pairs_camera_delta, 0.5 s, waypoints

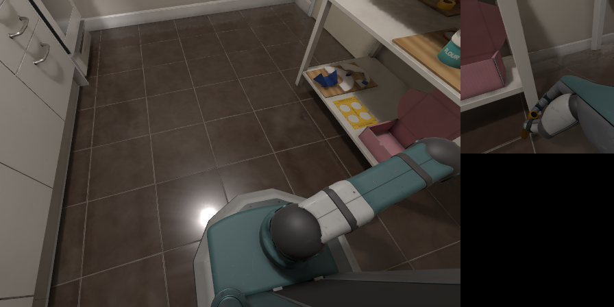R 621 158 905, 30 -30 91, 93 29 -22, 5, tips 16 31 125, 16 59 126, 6 44 65. Base. Head -12 58. Camera 964, 0 -52 -85

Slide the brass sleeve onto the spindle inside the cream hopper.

position x=+0 y=-8 z=-11 grip=-5 thumb thumb_x=+1 thumb_y=+7 thumb_z=-2 index index_x=+1 index_y=-7 index_z=-3 middle middle_x=+0 middle_y=+0 middle_z=+0 | head pan=+0.1 tilt=+0.0
